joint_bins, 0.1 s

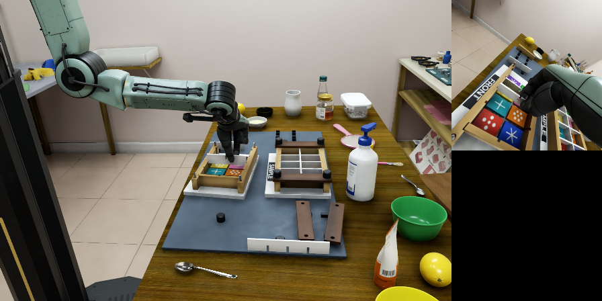R joints 15 0 83 41 -79 -88, 481 32 83, 4 5 -100, 41 91 6, 0, tips 19 47 148, 31 66 150, 8 66 150, -13 51 67. Torso joints 822. Base. Camera 306 -961 577, 14 89 -43, 98 -19 -7

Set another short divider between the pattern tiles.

128 129 123 129 131 125 0 128 128 128 128 128 128 128 128 128 128 128 128 128 128 128 128
